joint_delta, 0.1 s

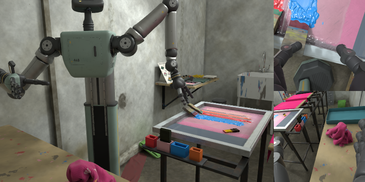R joints 11 38 5 121 -68 14 147, 491 -114 1160, 30 94 -17, 95 -32 -8, 126, tips 0 -75 145, 23 74 147, 0 74 147, -23 74 147. L joints 16 139 -113 141 21 -21 -128, 76 582 999, 24 37 -90, 94 -31 13, 62, tips 0 40 145, 23 -103 129, 0 -39 147, -23 -101 131. Torso joints 816. Base. Camera 1366 466 1327, -97 -13 -20, -13 99 -2

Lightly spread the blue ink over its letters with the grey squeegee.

R501500500500500499501500 L461450396502647474339501t500499500i500500500m500500500r500498498 B500500500
